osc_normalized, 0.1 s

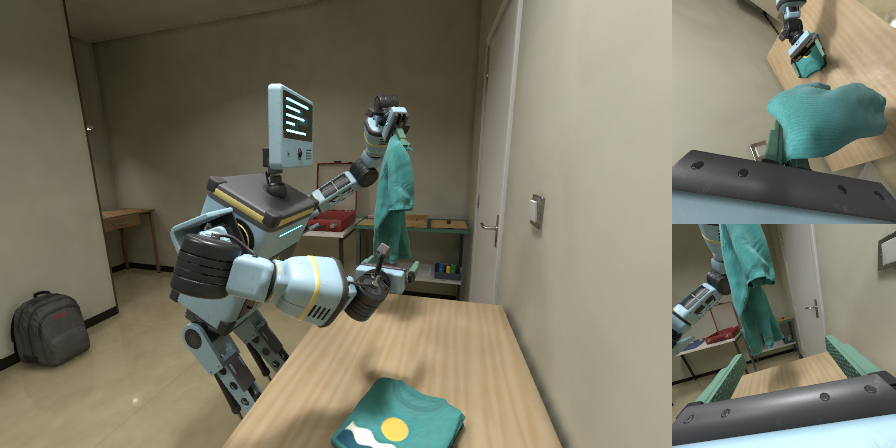R 525 -139 1074, 15 99 5, 99 -15 0, 110. L 518 95 1380, 36 -62 -70, -40 57 -72, 5. Base. Camera 630 -933 1346, -31 93 -20, 95 31 -2

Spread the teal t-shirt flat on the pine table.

[0.000, 0.000, 0.000, 0.000, 0.000, 0.000, -1.00, -0.002, 0.003, -0.030, 0.000, 0.000, 0.000, 1.00, 0.000, 0.000, 0.000]
